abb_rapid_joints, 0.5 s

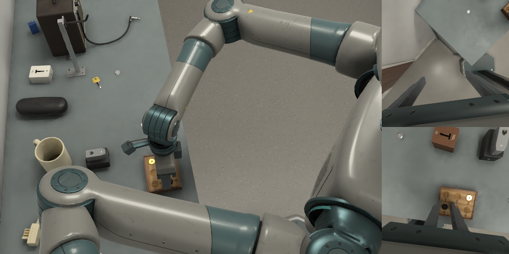R joints 79 9 -96 104 -102 81 -122, 492 77 850, -1 7 -100, 60 -80 -6, 29. L joints 92 10 65 137 70 106 30, 229 531 1098, 0 0 -100, 0 -100 0, 128. Torso joints 716. Base. Camera 178 485 1909, 27 -47 -84, -88 -47 -1
T_ROB_R: MoveAbsJ [79.2,9.5,-96.3,103.6,-102.2,80.8,-121.7], vmax, fine, tool0;
T_ROB_R: g_MoveTo 29.3;
T_ROB_L: MoveAbsJ [91.6,9.9,64.7,136.9,70.2,105.7,30.1], vmax, fine, tool0;
T_ROB_L: g_MoveTo 128.0;
Set_torso [716.2];
Set_base [0.0,0.0,0.0];

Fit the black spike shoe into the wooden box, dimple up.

T_ROB_R: MoveAbsJ [79.7,9.5,-95.9,104.0,-101.7,81.2,-121.5], vmax, fine, tool0;
T_ROB_R: g_MoveTo 23.3;
Set_base [-0.1,0.1,0.0];
